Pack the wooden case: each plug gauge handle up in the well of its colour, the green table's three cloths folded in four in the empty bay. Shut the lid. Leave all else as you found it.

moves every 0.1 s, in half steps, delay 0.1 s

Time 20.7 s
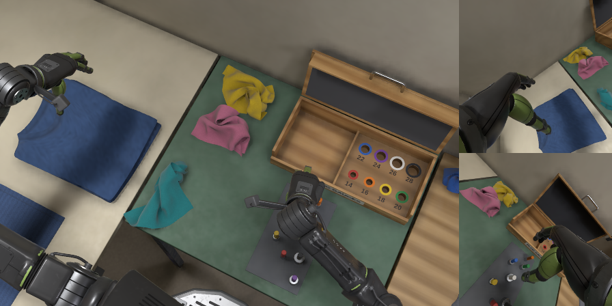C569 R520835345500600500528500596079t515499624i524590625m506595625r490540567l479539559e561824275 L393786395501600500456500410096t515512623i521394624m504394625r487393622l472396602e337767320

R501516497t500512500i500488500m500488500
R501518497t500511500i500490500m500488500
R502518496t500509500i500495500m500495500
R502516496t500503500i500497500m500495500
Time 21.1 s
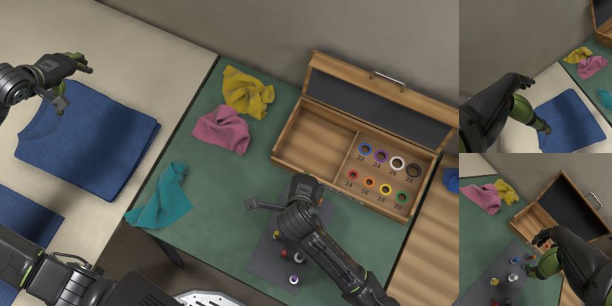C569 R520839345500600500528500596050t515513624i524577625m506580625r490540567l479539559e561827274 L393786395501600500456500410096t515512623i521394624m504394625r487393622l472396602e337767320

R502516496t500503500m500497500
R501516497i500498500
R501516497t500509499i499495499m500495499r500501498l500500498
R502518496t500501500i500501500m500499500r500500499l501500500
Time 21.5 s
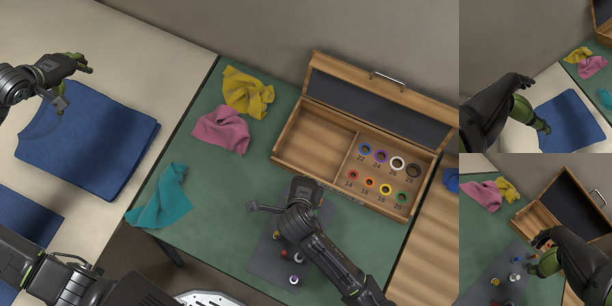C569 R520843345500600500528500596041t515518624i524574625m506575625r490540567l479539559e561829272 L393786395501600500456500410096t515512623i521394624m504394625r487393622l472396602e337767320

R502518496i500502500l500500501
R502516496m500502500r500500501l500500501
R501516497
R499518496
